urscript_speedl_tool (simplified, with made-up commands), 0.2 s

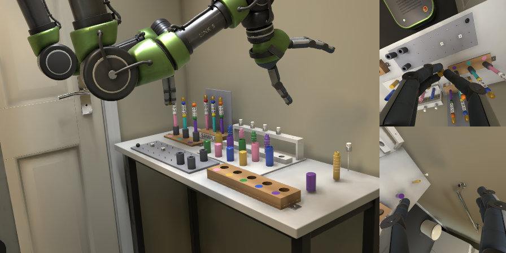R 267 116 927, 78 58 26, 61 -79 -5, 126, tips 0 -75 146, 12 74 147, -12 74 147. L -86 229 1352, 2 100 -2, -15 3 99, 2, tips 0 10 145, 12 -8 147, -12 -11 147. Base. Camera 416, -2 24 97, 100 7 0

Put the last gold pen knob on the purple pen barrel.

right: speedl(in_tool([0.000, 0.000, 0.000, 0.00, 0.00, 0.00]), a=5)
right: rq_move(0)
right: set_thumb([0.000, 0.000, 0.000])
right: set_index([0.000, 0.000, 0.000])
right: set_middle([0.000, 0.000, 0.000])
left: speedl(in_tool([-0.166, 0.090, -0.006, 0.04, -0.04, -1.11]), a=5)
left: rq_move(255)
left: set_thumb([0.000, 0.000, 0.000])
left: set_index([0.000, 0.000, 0.000])
left: set_middle([0.000, 0.000, 0.000])
set_base([0.000, 0.000, 0.00])
